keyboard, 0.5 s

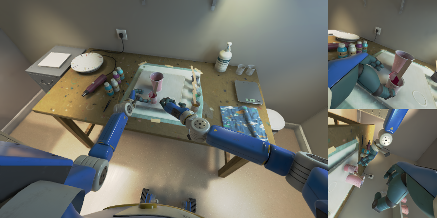R 47 545 456, 10 38 92, -95 -22 20, 32, tips 16 14 109, 16 79 109, 6 44 74. L -115 677 604, 69 57 45, 55 0 -84, 72, tips 15 -3 124, 21 -90 125, 4 -90 125. Camera 788, 0 80 60, 100 0 0

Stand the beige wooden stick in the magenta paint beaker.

L> a42 r65 s27
